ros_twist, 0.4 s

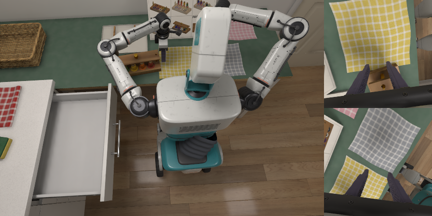R 411 -151 146, 0 0 -100, -95 -30 0, 59. L 456 104 63, -1 0 -100, -100 6 1, 52. Base. Camera -300 164 1002, 40 -2 -92, -9 -100 -2

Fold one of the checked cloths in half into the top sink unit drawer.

right_twist: {linear: {x: 0.047, y: 0.092, z: -0.120}, angular: {x: 0.00, y: 0.01, z: -0.63}}
right_gripper: {position: 0.053}
left_twist: {linear: {x: 0.000, y: 0.000, z: -0.058}, angular: {x: 0.00, y: 0.00, z: 0.00}}
left_gripper: {position: 0.052}
cmd_vel: {linear: {x: 0.000, y: 0.000}, angular: {z: 0.000}}
